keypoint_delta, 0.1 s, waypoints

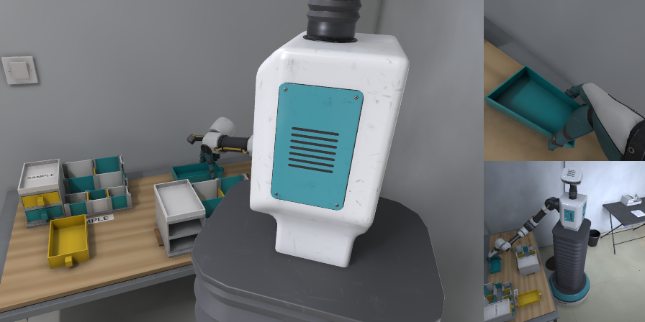R -106 646 1225, -1 100 0, -39 0 92, 94, tips 15 -8 124, 23 102 125, 6 100 125, -10 40 63, -21 39 57. Base. Camera 692, 2 44 90, 100 -3 0

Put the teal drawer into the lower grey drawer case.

R500502500496499514507500485t500519503i499493502m500489500r500500495l500500498 B500500500
